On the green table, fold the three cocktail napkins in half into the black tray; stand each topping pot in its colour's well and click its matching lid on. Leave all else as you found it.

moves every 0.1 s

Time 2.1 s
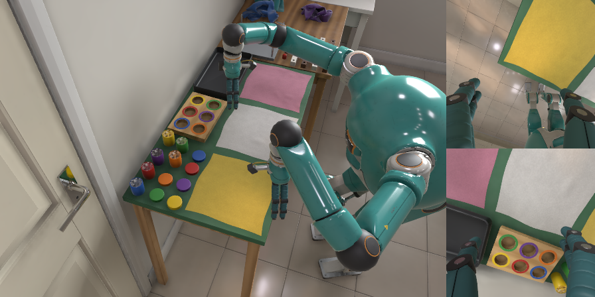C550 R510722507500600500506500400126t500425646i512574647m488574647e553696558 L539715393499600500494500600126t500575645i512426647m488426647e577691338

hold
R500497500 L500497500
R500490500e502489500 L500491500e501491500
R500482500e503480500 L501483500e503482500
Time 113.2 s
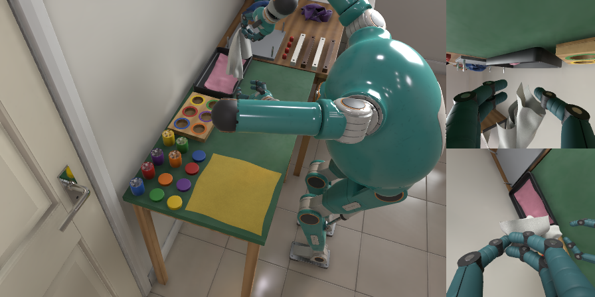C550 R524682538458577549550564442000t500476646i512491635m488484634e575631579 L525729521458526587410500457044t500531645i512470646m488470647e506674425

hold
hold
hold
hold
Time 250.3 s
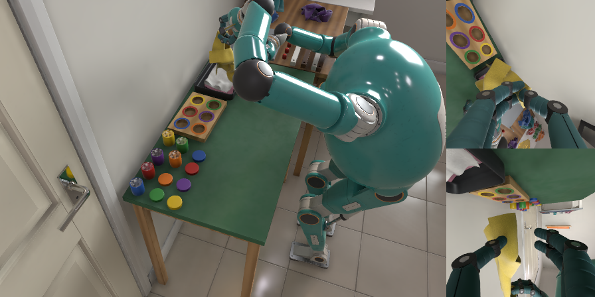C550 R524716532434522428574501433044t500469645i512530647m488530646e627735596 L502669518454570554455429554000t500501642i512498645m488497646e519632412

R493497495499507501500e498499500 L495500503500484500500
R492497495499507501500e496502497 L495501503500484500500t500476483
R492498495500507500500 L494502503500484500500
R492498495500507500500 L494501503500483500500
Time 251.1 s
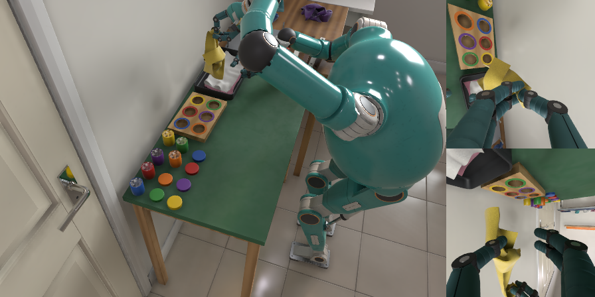C550 R518713529421521443559503419044t500469645i512530647m488530646e623738592 L497669520434570526435429526000t500501642i512498645m488497646e522626431

R499503502500500499500 L500501500500505500500
hold
hold
R500500502 L501501503500501500500
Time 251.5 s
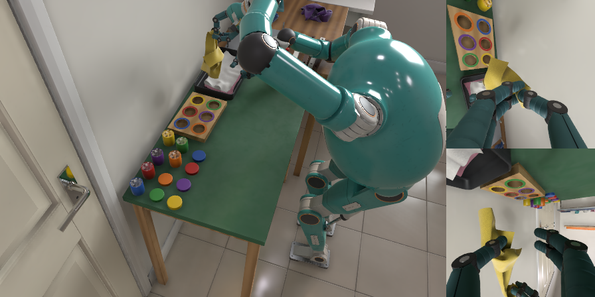C550 R517714529421521443559503419044t500469645i512530647m488530646e623738592 L497669519435570529436429528000t500500642i512498645m488496646e521627429

L500501502
Re500497503
Re500493507
R500500500e501491508
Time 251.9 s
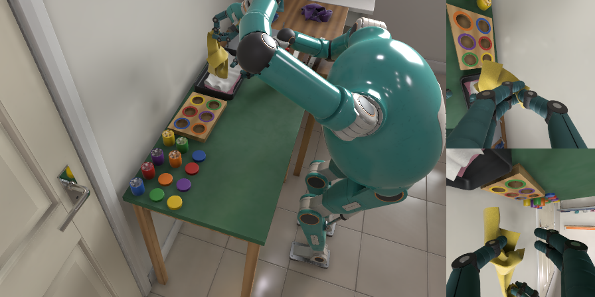C550 R517714530421522443559502419044t500469645i512530647m488530646e623736593 L497670520435570529436429529000t500500642i512498645m488496646e521627429

Re501492506
hold
hold
hold
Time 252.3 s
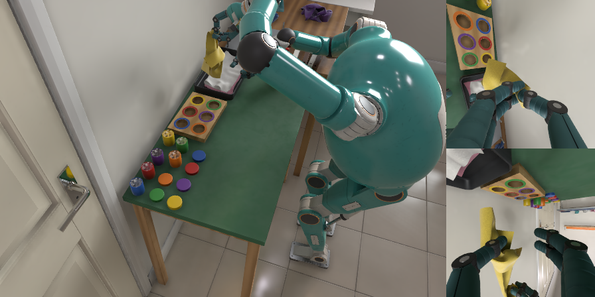C550 R517714530421522443559502419044t500469645i512530647m488530646e623734595 L497669520435570529436429529000t500500642i512498645m488496646e521627429

hold
hold
R500500500
hold
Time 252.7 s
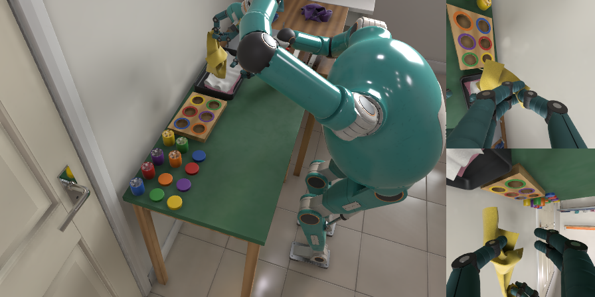C550 R517714530421522443559502419044t500469645i512530647m488530646e623734595 L497669520435570529436429529000t500500642i512498645m488496646e521627429

hold
hold
hold
hold
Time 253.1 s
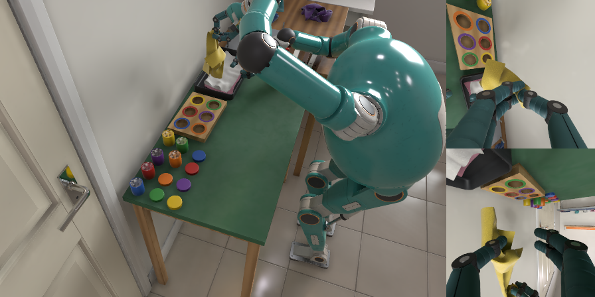C550 R517714530421522443559502419044t500469645i512530647m488530646e623734595 L497670520435570529436429529000t500500642i512498645m488496646e521627429

hold
hold
hold
hold
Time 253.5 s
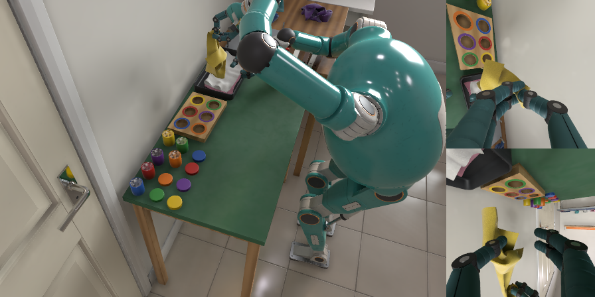C550 R517714530421522443559502419044t500469645i512530647m488530646e623734595 L497670520435570529436429529000t500500642i512498645m488496646e521627429

hold
hold
hold
hold
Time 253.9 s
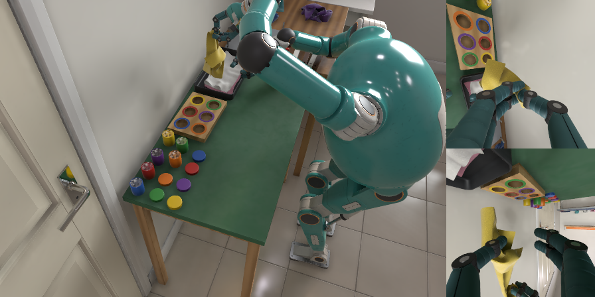C550 R517714530421522443559502419044t500469645i512530647m488530646e623734595 L497670520435570529436429529000t500500642i512498645m488496646e521627429

hold
hold
hold
hold
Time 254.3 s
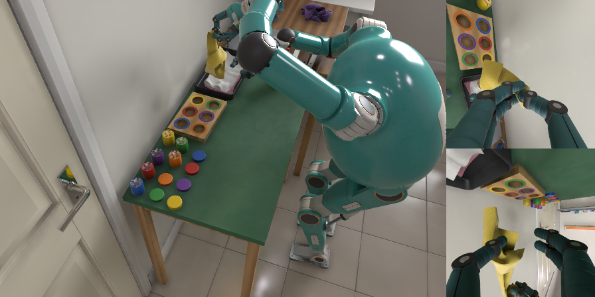C550 R517714530421522443559502419044t500469645i512530647m488530646e623734595 L497670520435570529436429529000t500500642i512498645m488496646e521627429

hold
hold
hold
hold
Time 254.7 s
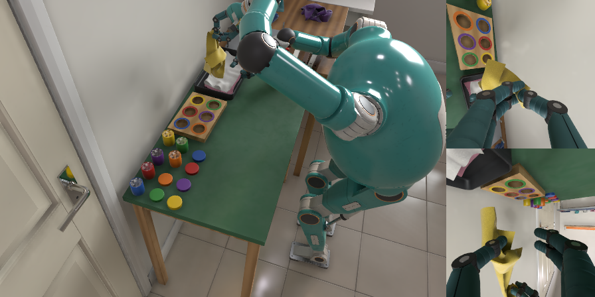C550 R517714530421522443559502419044t500469645i512530647m488530646e623734595 L497670520435570529436429529000t500500642i512498645m488496646e521627429

hold
hold
hold
hold
